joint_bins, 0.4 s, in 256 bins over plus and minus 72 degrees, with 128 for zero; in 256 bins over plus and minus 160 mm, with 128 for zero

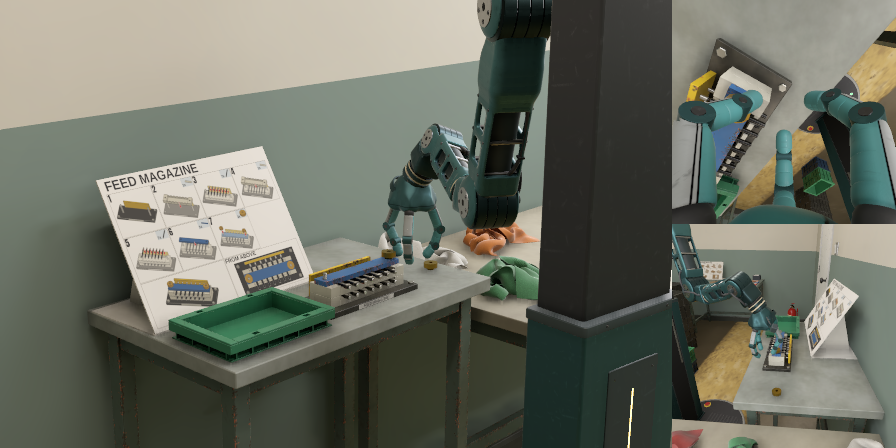R joints 26 11 98 22 -75 145, 473 -151 79, 0 -1 -100, -99 -16 0, 47, tips 0 -33 153, 27 16 152, -27 15 152. Torso joints 836. Base. Camera -1052 1244 707, 76 -60 -27, -62 -78 0

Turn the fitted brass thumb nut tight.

122 127 128 125 130 134 76 128 129 128 128 128 128 128 128 128 128 128 128 128
